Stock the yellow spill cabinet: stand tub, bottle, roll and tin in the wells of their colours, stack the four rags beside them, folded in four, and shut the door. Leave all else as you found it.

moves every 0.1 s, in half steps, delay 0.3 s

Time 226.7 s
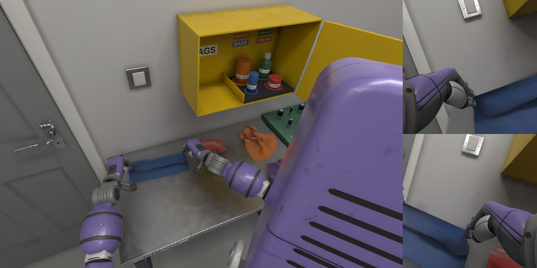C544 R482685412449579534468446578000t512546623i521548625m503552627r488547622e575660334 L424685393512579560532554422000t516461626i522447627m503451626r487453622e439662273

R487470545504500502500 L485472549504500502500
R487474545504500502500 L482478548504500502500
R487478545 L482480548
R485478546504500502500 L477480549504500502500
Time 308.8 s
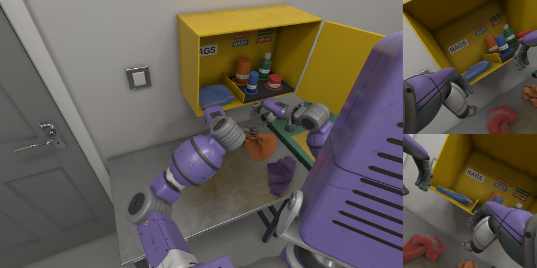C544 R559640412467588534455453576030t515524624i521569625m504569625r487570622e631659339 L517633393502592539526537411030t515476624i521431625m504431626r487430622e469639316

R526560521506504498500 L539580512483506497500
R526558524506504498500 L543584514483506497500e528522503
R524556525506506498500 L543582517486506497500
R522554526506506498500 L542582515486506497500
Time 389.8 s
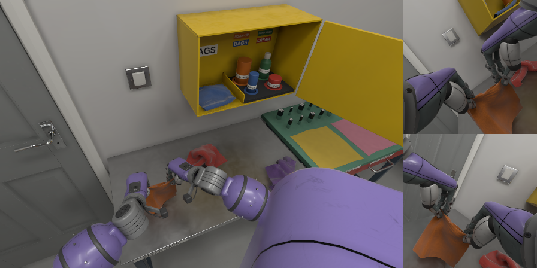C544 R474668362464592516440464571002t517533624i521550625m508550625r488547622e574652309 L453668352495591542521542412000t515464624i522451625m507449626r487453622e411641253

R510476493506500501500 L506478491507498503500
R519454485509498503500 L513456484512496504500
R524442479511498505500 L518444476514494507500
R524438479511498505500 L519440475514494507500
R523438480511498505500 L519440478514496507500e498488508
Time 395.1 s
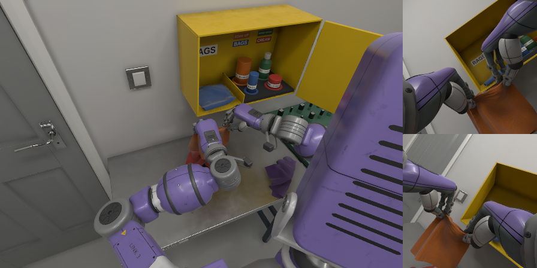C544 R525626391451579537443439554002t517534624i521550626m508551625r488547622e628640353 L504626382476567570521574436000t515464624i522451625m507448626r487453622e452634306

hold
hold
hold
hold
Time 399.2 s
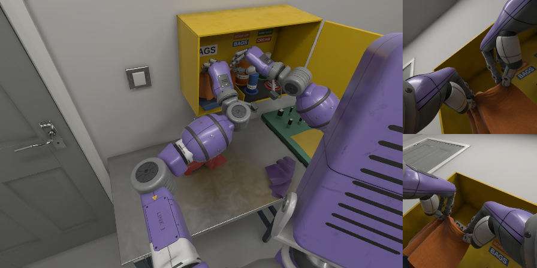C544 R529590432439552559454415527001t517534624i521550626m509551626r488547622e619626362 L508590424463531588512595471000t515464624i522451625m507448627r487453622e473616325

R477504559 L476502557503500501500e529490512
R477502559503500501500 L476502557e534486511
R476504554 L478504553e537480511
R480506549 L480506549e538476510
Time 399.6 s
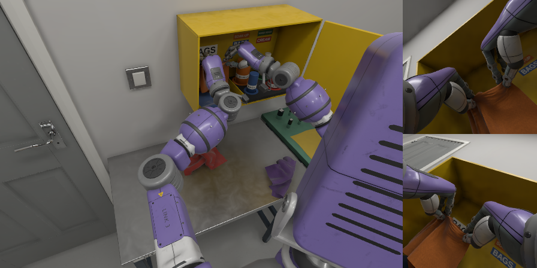C544 R524590444438551559454415526001t517534624i521550626m509551626r488547622e610622366 L503591435463530588511596473000t515464624i522451625m507448627r487453622e479614328

R485512539 L484512540e533474509
R490514528500502500500 L487514528e526480507
R496520515497502499500 L493518514497500499500
R499518503496500498500 L499518503496500498500
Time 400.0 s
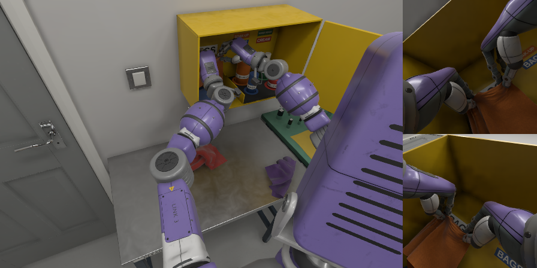C544 R520592455438551560454415525001t517534624i521550626m509551626r488547622e600619368 L499592446463529588511596473000t515464624i522451625m507448627r487453622e486609330

R503524493493500497500 L503524493493500497500
R507520488493500497500 L505522487493500497500
R505514489
hold
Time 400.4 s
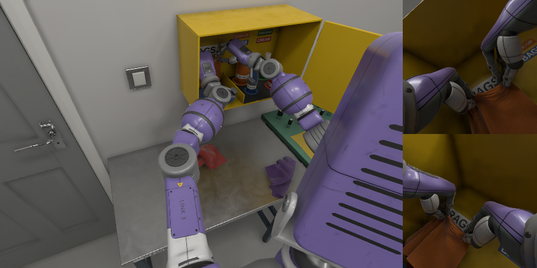C544 R519595457439553559454416527001t517534624i521550626m509551626r488547622e599620368 L498596448463531588512595472000t515464624i522451625m507448627r487453622e487610330

hold
L500502500
hold
hold
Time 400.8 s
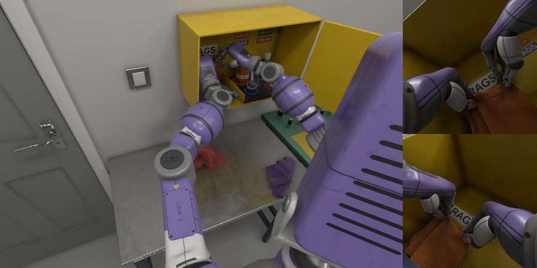C544 R519598456439555557453417530001t517534624i521550626m509551626r488547622e601621367 L499598447464533587513594469000t515464624i522451625m507448627r487453622e486610330

R500500500
hold
hold
R507508488496500498500 L505508489496500498500
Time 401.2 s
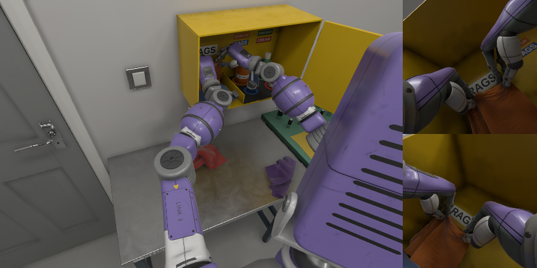C544 R519598456439555557453417530001t517534624i521550626m509551626r488547622e601621367 L499598447464533587513594469000t515464624i522451625m507448627r487453622e485611330

R512516478493500497500 L509516477493500497500
R514522471492500496500 L512520471491500497500
R512522471491500497500 L512520471491500497500
R513518469489500495500 L512518471489500495500
R513518469489500495500 L513518469489500495500e478500493
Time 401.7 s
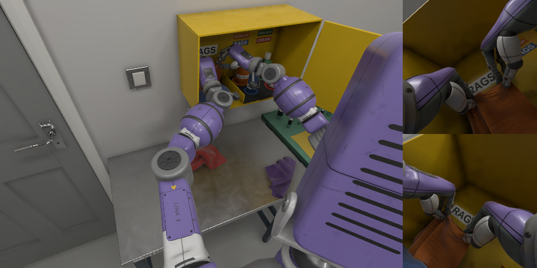C544 R521600453440557556452418532001t517534624i521550626m509551626r488547622e606622366 L500600444464536586514593466000t515464624i522451625m507448627r487453622e482612329

R514516467487500495500 L512516468487500495500
R514518467487500495500 L512516468487500495500
R512518468487498495500 L512518468487500495500
R513520469487498495500 L513520469487500495500
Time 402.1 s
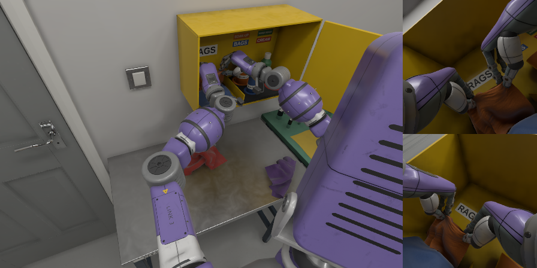C544 R523604446442563552450422538002t517534624i521550626m509551626r488547622e612624365 L503604437466544583517590459000t515464624i522451625m507448627r487453622e477613327

R513518472489500495500 L512518471488498496500
R514518474491500497500e526498492 L511518473491498497500
R510522476491500497500 L510520476492500496500
R512522478492500496500 L510522479492500496500
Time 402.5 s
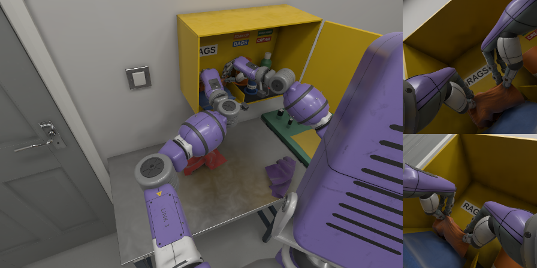C544 R526608440444569546447428544002t517534624i521550626m509551626r488547622e616624363 L505608432468552579520586452000t515464624i522451625m507448627r487453622e474614326

R509524477493500497500 L508524480493500497500e489502495
R509522477493498497500 L508526480494500499500e493506497
R508524480493498497500 L508524480494500499500e493508497
R509522482495500496500 L508522480493500497500
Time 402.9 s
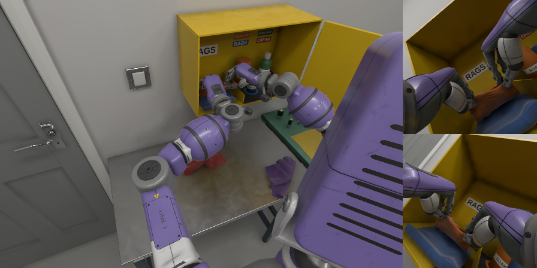C544 R528613435446573542445432549002t517534624i521550626m508551625r488547622e622625361 L508613426469558575522582447000t515464624i522451625m507448627r487453622e472616325

R505514487 L504514488
hold
hold
hold
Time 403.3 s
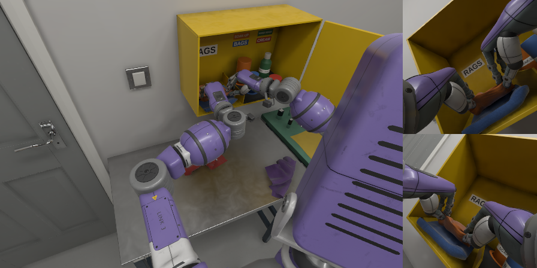C544 R530618430448576539444435552002t517534624i521550626m508551625r488547622e625627360 L509618422470561573523579444000t515464624i522451625m507448627r487453622e471617324

hold
Rt503539480 Lt505461480
Rt502530487i498483492m496493496r499505500 Lt504471487i498516492m498509494r500496500
Rt499511496i500502499m496507500r500511500 Lt502491496i499498498m498497497r500489500
Rt498496500i500508499m498512500r500516501 Lt501506500i500486501m498489498r499484501
Rt498493500i500515500m499514500r501510500 Lt501509501i501486500m498487499r500489500
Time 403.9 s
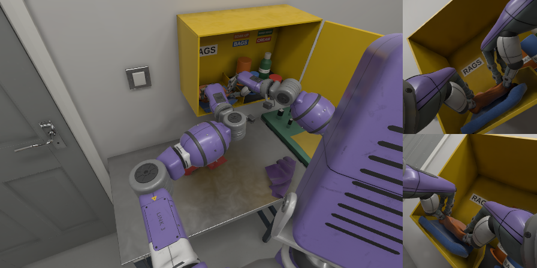C544 R530618430448576538444435552002t517534624i521550626m508551625r488547622e625627360 L509618421470561573523579443000t515464624i522451625m507448627r487453622e471617324

Rt498490501i500514499m499512500r500509500 Lt501512501i501486499m499488500r500491500
Rt499495501i500509500m499505500 Lt500506501i500494500m499495501
Rt500499500i500502500m500501500 Lt500501500i500499500
Ri500498500m500498500 Lm500502500
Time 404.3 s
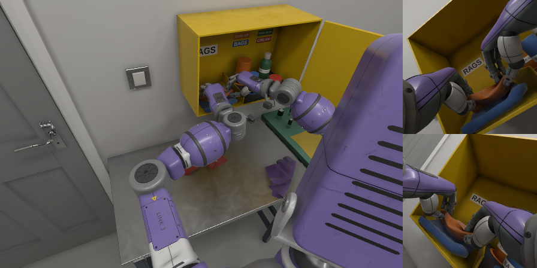C544 R530618430448576538444435552017t515531624i521561625m505563625r488562622e625627360 L509618421470561573523579443017t515469624i521438626m504437625r487438622e471617324

hold
Ri500499500
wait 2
R503496493 L504496492
R506492484 L506490484
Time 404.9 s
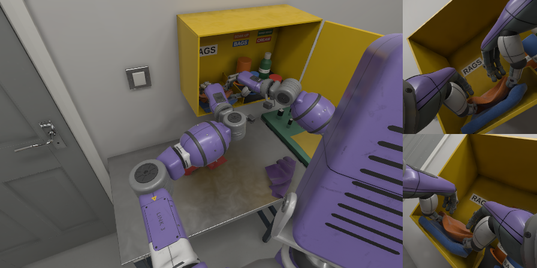C544 R530618430448576538444435552022t515528624i521566625m504565625r487566622e625627360 L509618421470561573523579443022t515472624i521435625m504435625r487434622e471617324

R510488479498500501500 L509486477497500499500
R510486476 L508486476
R512484475497500499500 L508484473496502498500
R515482473496500498500 L506482469494502494500
R518478469493500497500 L505478465493504493500
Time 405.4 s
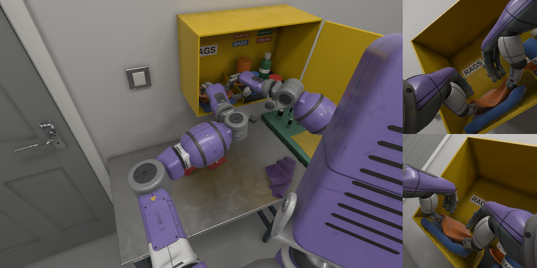C544 R531616427447576538444435552022t515528624i521566625m504565625r487566622e627626358 L511616418470562573523578443022t515472624i521435625m504435625r487434622e470617324

R521476467491500497500 L506476462492504491500e483482492
R524474467487504495500 L501474458488504489500
R526472468483508492500 L497470456484506487500
R530468470479514490500 L491468455482508483500
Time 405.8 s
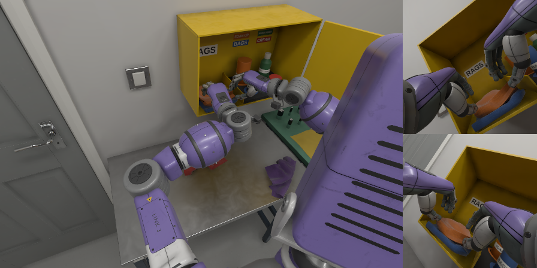C544 R535612421448578536444438554022t515528624i521566625m504565625r487566622e631624357 L512612411474566571525575439022t515472624i521435625m504435625r487434622e467615322

R533470473478518488500 L487470456481508482500
R534468475475520488500 L483468453479508480500
R532470476475518488500 L485470457479508480500
R520478484483512492500 L490478471486506486500
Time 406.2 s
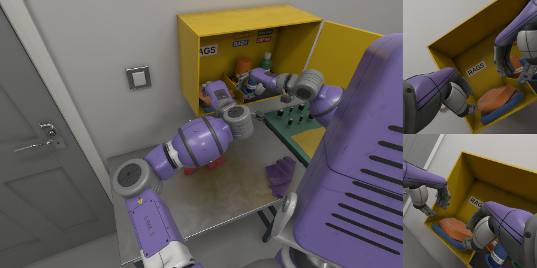C544 R540607415454584530444446563022t515528624i521566625m504565625r487566622e633620357 L512607403483574565529567431022t515472624i521435625m504435625r487434622e463612321

hold
R501500502497502499500
hold
hold
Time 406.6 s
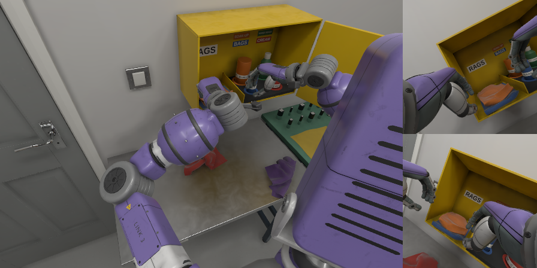C544 R546602410463590521450461577022t515528624i521565625m504565625r487566622e632613358 L509602395496583555532554422022t515472624i521435625m504435625r487434622e459610318

hold
hold
R515524490497490488500t500497500i500503500m500503500r500503500e513496491 L504528481501504497500t500503500i500497500m500496500r500497500e485514488
R530548480492482477500t500491500i500509500m500509500r500509500e524496486 L508556461500506493500t500509500i500491500m500491500r500491500
R537560475488478472500t500491500i500509500m500509500r500510500 L511572452499508491500
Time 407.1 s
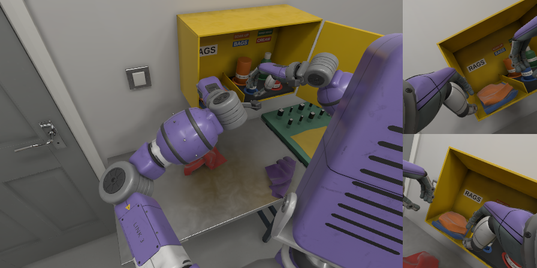C544 R546602410463591521450462578022t515528624i521565625m504565625r487566622e632613358 L509602395496583555532553422022t515472624i521435625m504435625r487434622e459609318

R537560475488478472500t500493500m500507500r500507500 L512570453498510489500
R534562479487478470500 L513570458499510488500
R534566482487478470500 L515570461499510488500e480550467
R532574486487478470500 L518572466499508491500e484548470
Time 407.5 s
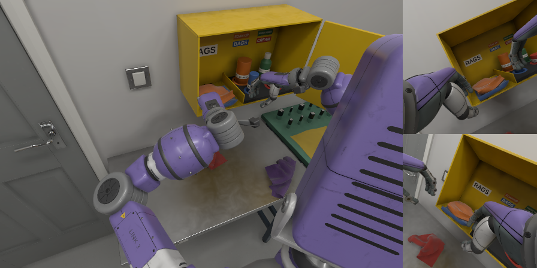C544 R553613405478597510434478572040t515520624i521574625m504574625r487575622e636613355 L512615386504584555531551420039t515480624i521426625m504426625r487426622e453619313

R530580492488478472500 L521572474499508491500e488548472
R527586497488478472500 L524574482498510489500e495552475
R524588500488478472500 L526572485499510488500e497552473
R522588500487478470500 L526570485501510490500e499550474
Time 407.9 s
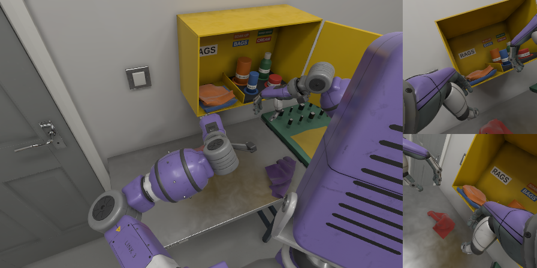C544 R561628402497600500421498562042t515518624i521575625m504576625r487576622e638614354 L516629379513583554530549418040t515481624i521426625m504426625r487425622e450629307

R523588499487478470500 L526568485501508490500e501548473
R524592500489478469500 L526570485498510489500e503548472
R524590500490478471500 L527568487499510488500e503544469
R524592500488478472500 L527572487501508490500e503544469
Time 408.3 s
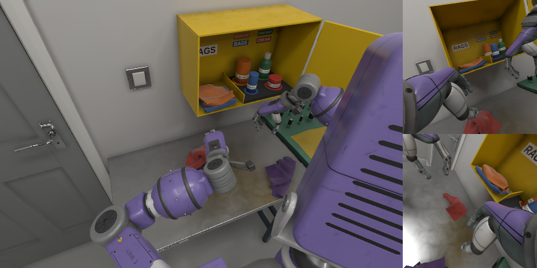C544 R566646401518598492415520548042t515518624i521575625m504576625r487576622e636618355 L521643376523582553528547416040t515481624i521426625m504426625r487425622e450639301

R526590499488478472500 L527570487501508490500
R523592499490478471500 L525572488501510490500
R523590499490478471500 L524570486501510490500
R523590499490478471500 L526570485501508490500
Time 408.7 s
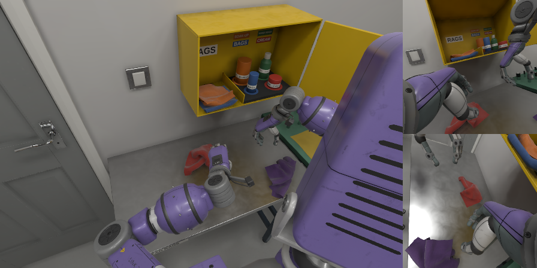C544 R572664401539591489414541532042t515518624i521575625m504576625r487576622e632623357 L527657373532580551526544414040t515481624i521426625m504426625r487425622e451648295

R523584499489480473500 L524564486499508491500e508532473
R516556499493486483500 L518544490498506494500e503516483
R504520499
hold
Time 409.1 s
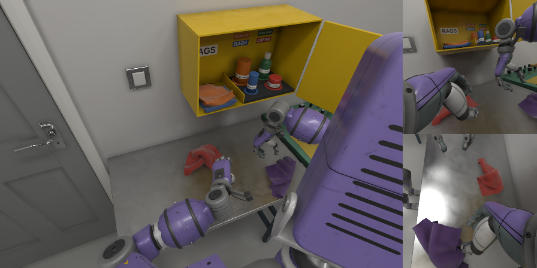C544 R578682401558580489421559515042t515518624i521575625m504576625r487576622e626629359 L533671370541578548523543413040t515481624i521426625m504426625r487425622e453657288

hold
hold
hold
hold
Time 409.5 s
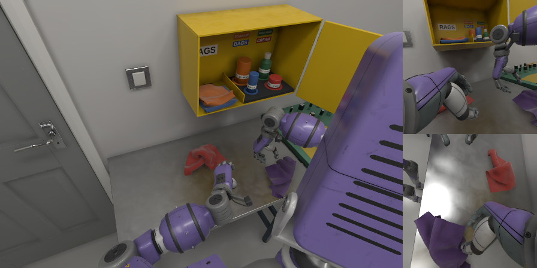C544 R579685401561579490422562513042t515518624i521575625m504576625r487576622e625629359 L533673369542577548522542412040t515481624i521426625m504426625r487425622e453657288

hold
L498498501
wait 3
R497506499508512497500t500501500r500496500
R494510502514524496500t501509499i500495499m500497499
R493514500517532493500t500503500i500498500m500498500r500498500
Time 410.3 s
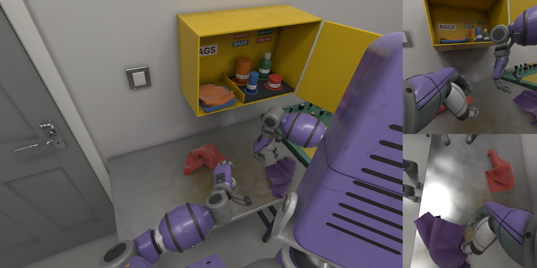C544 R579684401561579490422561513042t515518624i521575625m504576625r487576622e625629359 L533673369542577548522542412040t515481624i521426625m504426625r487425622e453657288

R493516500517532493500t500506500i500497500m500498500r500499500
R491518501517530493500t501515497i499492499m500495499
R492516503517530493500t500501500i500499500m500499500
R491514501517530493500t500495501m500499501
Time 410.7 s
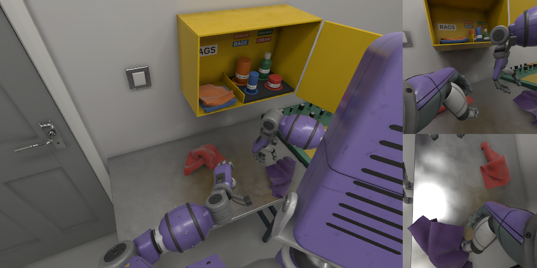C544 R578686401561578487428562531035t515523624i521572625m504574625r487573622e625631358 L533673369542577548522542412040t515481624i521426625m504426625r487425622e453657288

R493514500517530493500m500501501
R496514501516528494500
R500516500514524496500
R502516499511516495500
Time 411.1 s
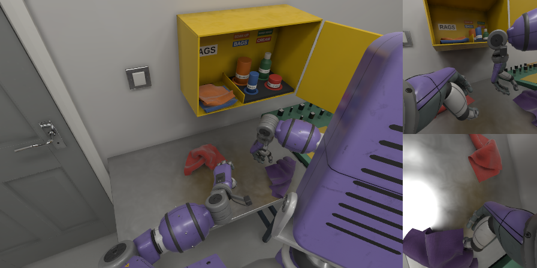C544 R576690401562577483440560553031t515525624i521570625m504572625r487572622e623633358 L533673369542577548523542412040t515481624i521426625m504426625r487425622e453657288

R505516497508512497500e502500499
R508516497
R512518497503504501500
R514520496
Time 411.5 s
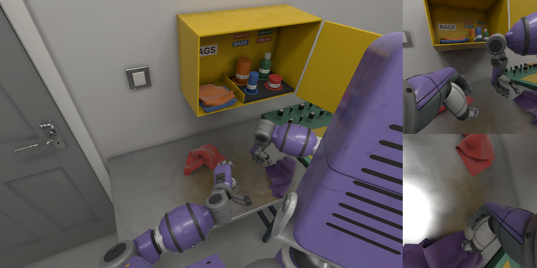C544 R576693401562576480451557566034t515522625i521571625m504572625r487572622e623634358 L533673369542577548522542412040t515481624i521426625m504426625r487425622e453657288

R514518496500500500500
R514518496
R514516496
R509512496
